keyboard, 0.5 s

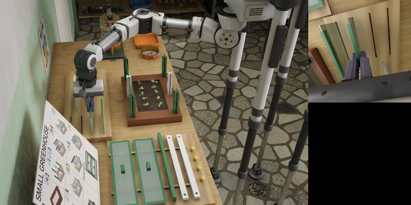R -241 909 1144, -1 100 0, -99 -1 -15, 5. Base. Camera 1013, 1 61 79, 100 -1 0

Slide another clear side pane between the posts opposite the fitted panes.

> d6 r102 w2 x5
